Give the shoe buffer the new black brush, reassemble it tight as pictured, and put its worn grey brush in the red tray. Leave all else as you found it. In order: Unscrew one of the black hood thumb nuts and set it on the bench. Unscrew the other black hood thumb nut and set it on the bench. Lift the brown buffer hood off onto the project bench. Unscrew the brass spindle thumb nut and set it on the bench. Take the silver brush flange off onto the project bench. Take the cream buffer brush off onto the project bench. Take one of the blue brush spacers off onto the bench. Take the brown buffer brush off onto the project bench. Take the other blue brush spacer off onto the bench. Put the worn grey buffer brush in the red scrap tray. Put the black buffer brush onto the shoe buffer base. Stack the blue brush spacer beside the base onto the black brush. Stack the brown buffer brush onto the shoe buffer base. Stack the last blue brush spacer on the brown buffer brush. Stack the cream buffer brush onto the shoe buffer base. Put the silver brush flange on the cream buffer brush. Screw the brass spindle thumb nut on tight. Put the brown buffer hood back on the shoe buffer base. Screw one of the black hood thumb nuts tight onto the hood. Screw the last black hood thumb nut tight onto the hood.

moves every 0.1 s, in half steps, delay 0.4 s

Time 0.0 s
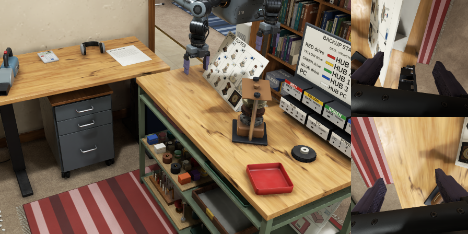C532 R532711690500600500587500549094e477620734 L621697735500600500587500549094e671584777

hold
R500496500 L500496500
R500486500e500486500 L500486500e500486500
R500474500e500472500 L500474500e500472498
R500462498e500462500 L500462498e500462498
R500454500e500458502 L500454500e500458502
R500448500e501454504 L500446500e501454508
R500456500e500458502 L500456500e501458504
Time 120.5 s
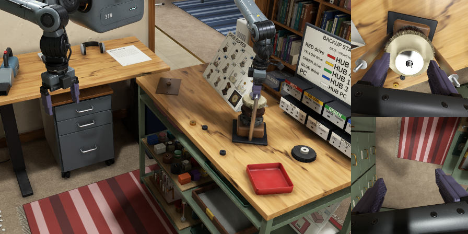C532 R416673538500600500565500576094e350583560 L598717648499600500488500401072e567613706

L500500500500500500460
L498500500500500500460
L498502500500500500460
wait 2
L500498500500500500460
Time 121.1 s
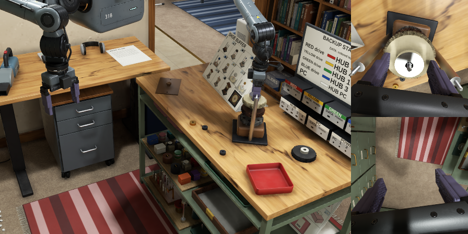C532 R417673538500600500565500576094e350583560 L597718648500600500488500401072e567614705

L500498500500500500460
L500500500500500500490
L500500500500500500490
L500500500500500500490
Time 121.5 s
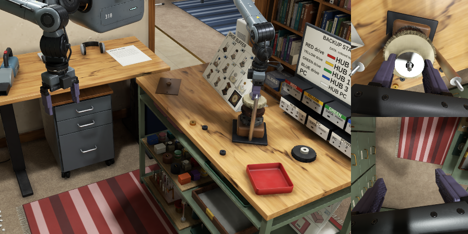C532 R417673538500600500565500576094e350583560 L597718648500600500488500401051e567614706

hold
L500496500
L500474500
L498450502
L486436512
L465442525
L440490543500500500500e502484564
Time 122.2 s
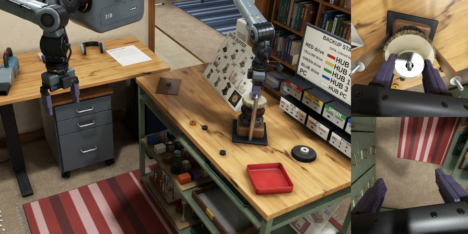C532 R417673538500600500565500576094e350583560 L597718648500600500488500401051e567614706

L419544556
L410572562
L414578561
L419584556
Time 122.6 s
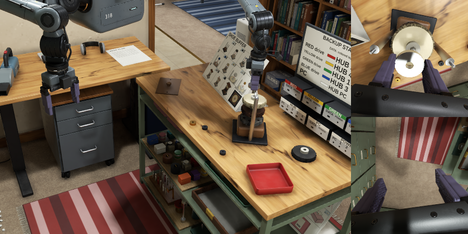C532 R417673538500600500565500576094e350583560 L594706651500600500488500401051e567607713

L427590551
L443602539e495544507
L460616528e496552484
L473622520500498500500e494560475
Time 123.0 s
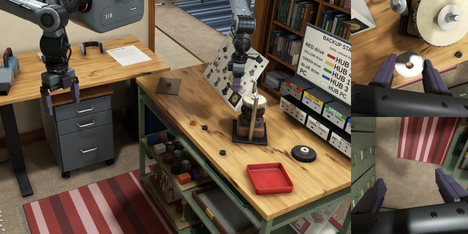C532 R417673538500600500565500576094e350583560 L575719664500600500488500401051e566612727

L476618516
L485600510
L494576503
L500550500
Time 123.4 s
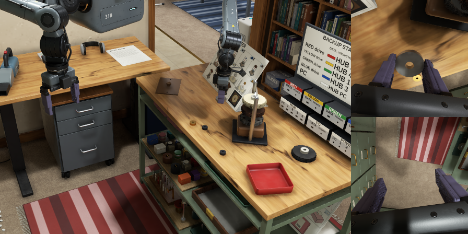C532 R417673538500600500565500576094e350583560 L562742673500600500488500401051e565623728

L502530500498500500521
L502514500
L502506500
hold
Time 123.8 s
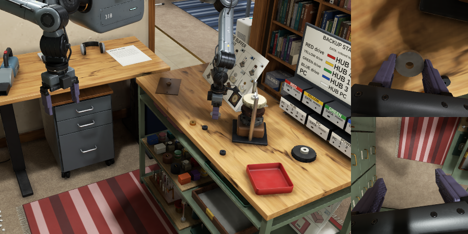C532 R416673538500600500565500576094e350583560 L559764675500600501489501401051e563636722

hold
hold
hold
hold
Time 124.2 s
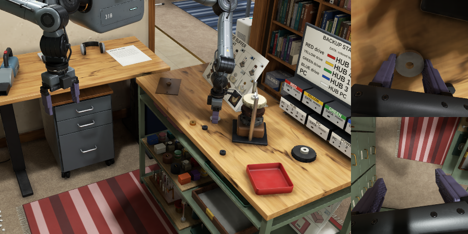C532 R417673538500600500565500576094e350583560 L559768675500600500489500401056e562639721

L500472500500500500484
L502440500
L511410494e514442526
L516388487
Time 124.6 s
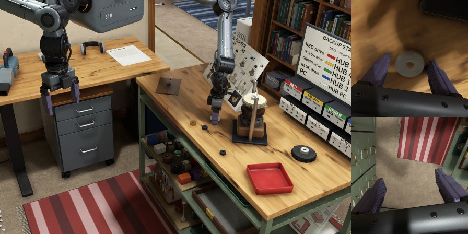C532 R417673538500600500565500576094e350583560 L559768675500600500489500401072e562639721

L525376480
L533376477
L546380469502502500500
L557388459e508442485
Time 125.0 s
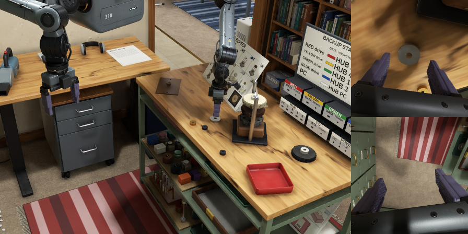C532 R416673538500600500565500576094e350583560 L560753674500600499489499401065e564631725

L569396449
L579404444
L582412441
L584426441
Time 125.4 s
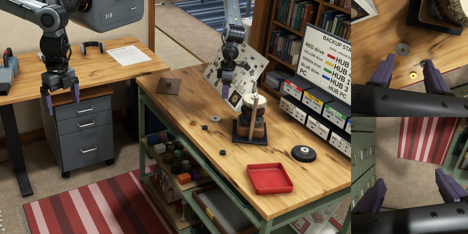C532 R417673538500600500565500576094e350583560 L569726668500600499488499401056e565618730

L577478444
L562536452
L534570473500502500500
L513576492e497532466
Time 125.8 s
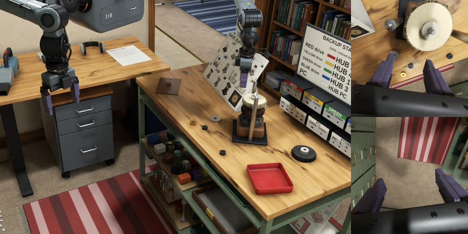C532 R417673538500600500565500576094e350583560 L586706656500600500488500401056e567608722

L503562504e498524484
L498538502e499522496
L498518502e500510500
Le502504500
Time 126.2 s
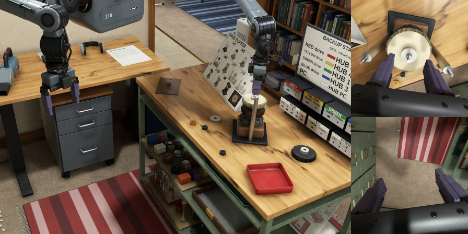C532 R417673538500600500565500576094e350583560 L597713648499600500488500401056e567611707

hold
hold
L500502500500500500460
L502502498500500500460
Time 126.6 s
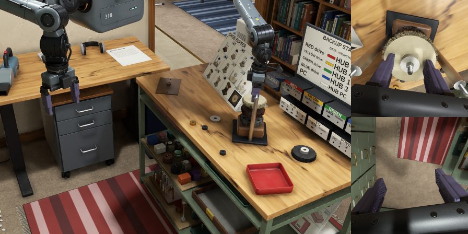C532 R417673538500600500565500576094e350583560 L597720648500600500488500401056e567615705

L500502500500500500460
hold
L500500500500500500460
L500500500500500500463
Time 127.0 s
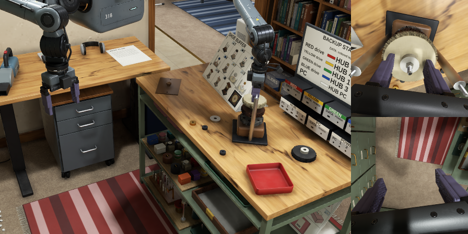C532 R417673538500600500565500576094e350583560 L597721648500600500488500401056e567615705

L500500500
hold
hold
hold
